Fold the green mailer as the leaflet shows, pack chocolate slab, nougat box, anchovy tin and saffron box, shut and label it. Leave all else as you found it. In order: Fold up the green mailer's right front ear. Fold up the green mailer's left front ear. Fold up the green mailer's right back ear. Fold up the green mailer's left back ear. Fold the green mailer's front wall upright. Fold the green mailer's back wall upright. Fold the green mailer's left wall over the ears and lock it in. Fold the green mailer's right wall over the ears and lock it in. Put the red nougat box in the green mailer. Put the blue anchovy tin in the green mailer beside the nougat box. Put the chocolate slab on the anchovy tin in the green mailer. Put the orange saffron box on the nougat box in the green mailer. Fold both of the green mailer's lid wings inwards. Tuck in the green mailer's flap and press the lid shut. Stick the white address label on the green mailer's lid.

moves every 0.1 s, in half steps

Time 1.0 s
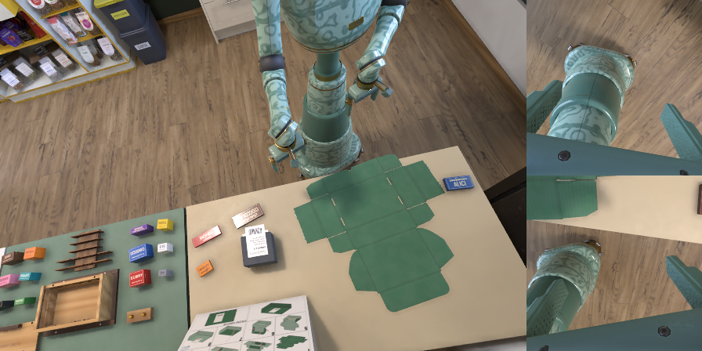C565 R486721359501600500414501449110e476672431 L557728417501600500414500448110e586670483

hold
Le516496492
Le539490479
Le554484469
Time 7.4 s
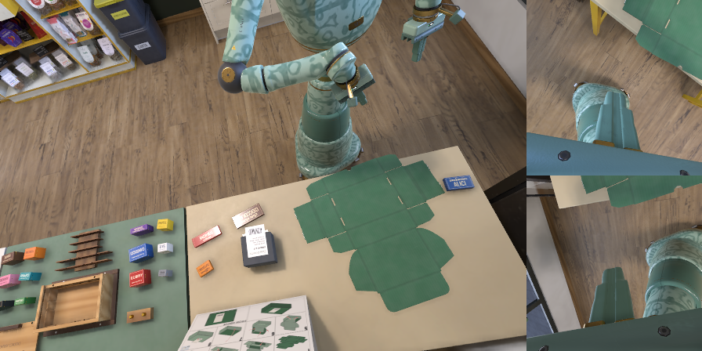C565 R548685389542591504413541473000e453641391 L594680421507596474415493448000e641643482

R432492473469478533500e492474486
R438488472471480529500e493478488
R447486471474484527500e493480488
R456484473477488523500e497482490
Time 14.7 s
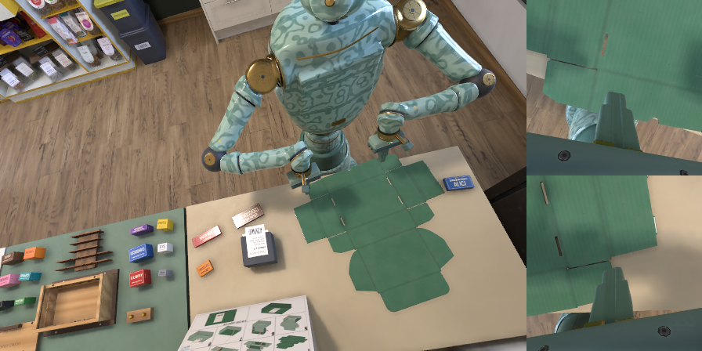C565 R499746336509597475406500467000e422694353 L571745364502596473406492467000e638694402

R490566503 L494568494
R487590506 L492594495
R485596507 L492598495
R489572505 L495576496499500498500
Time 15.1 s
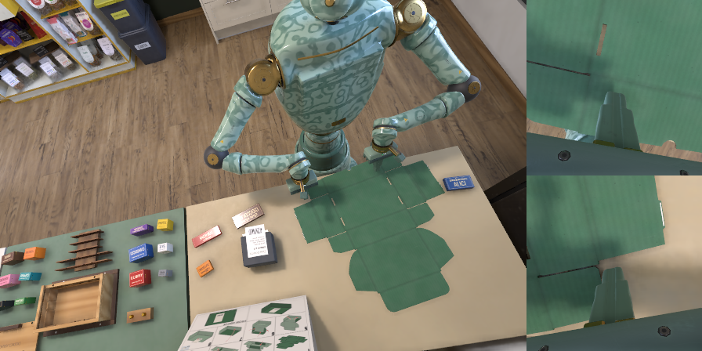C565 R497765337508597476406500467000e421700359 L570764362502597474406493467000e635704406

R497540502 L497542499
R501518502 L500518500
hold
hold
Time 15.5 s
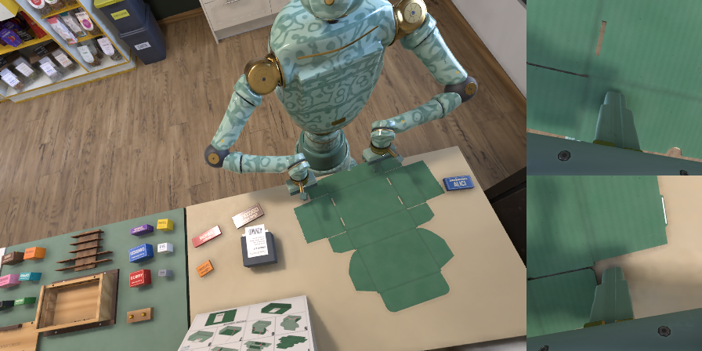C565 R496767337509596475406500467000e421702360 L569766362503596473406493467000e633706407

R508508505 L500520500
R513504506
R520502509
R520502506
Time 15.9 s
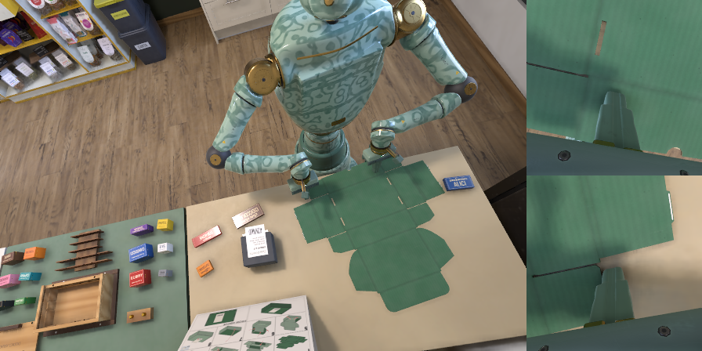C565 R498767338508597475406499467000e422703360 L569766362503596473406494467000e633706407

R516500504
R513498502
R510490501502500496500
R510478501503500493500
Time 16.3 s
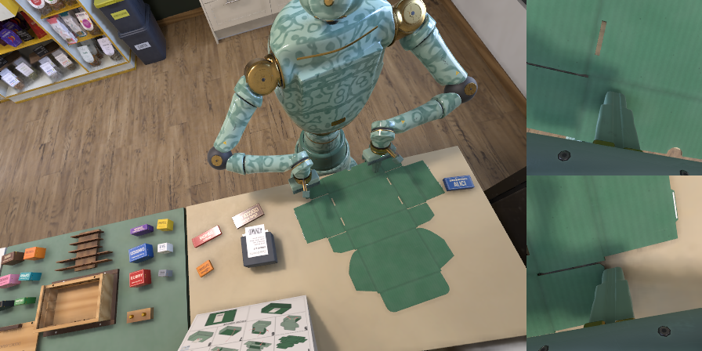C565 R499766339508597475406499467000e423704359 L569766362503596473406494467000e634706407

R515466502503500489500
R521458504505500485500
R533450508507500481500
R549448515507498477500
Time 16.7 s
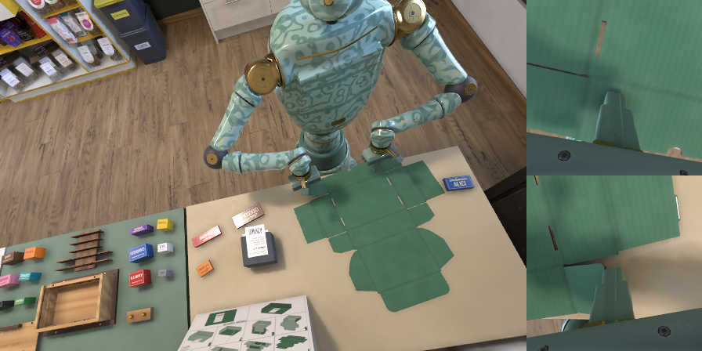C565 R503756340518596479406510467000e421700358 L569766362503596473406494467000e633706407

R564458529507498477500
R575476539508500479500
R579492534506502482500
R576508529504500488500
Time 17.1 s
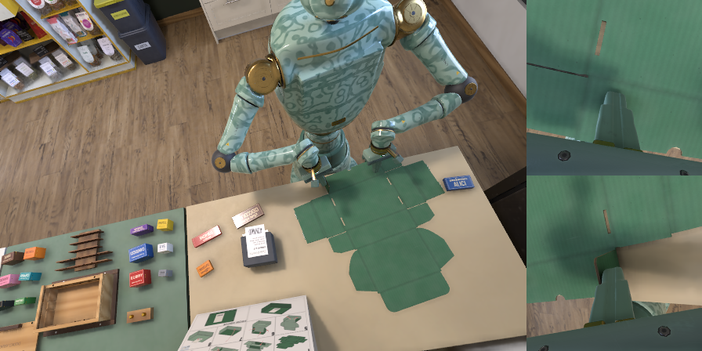C565 R518752347531594483408524468000e427704356 L569766362503596473406493467000e634706407

R571528525
R565544522
R561548519
R555544518
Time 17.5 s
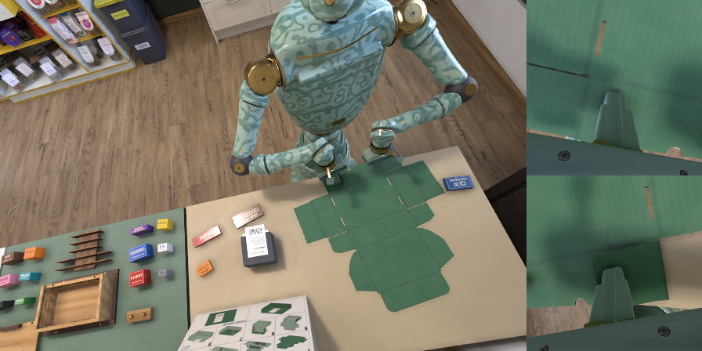C565 R532761352532594484409525468000e441714357 L569766362503596473406493467000e634706407

R535536511
R514528503 L500518500
R502516499 L498504501
R502516499 L504490502
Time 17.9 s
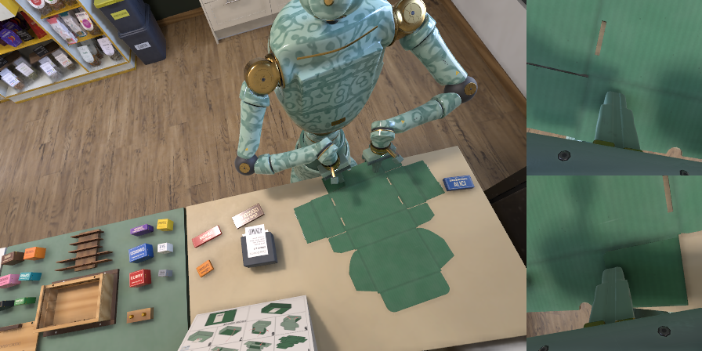C565 R535764354532593484409526468000e445718358 L569765362503596473406494467000e633706407

L526486508503500501500
L552488513502500499500
L572494519501500497500
L586494522
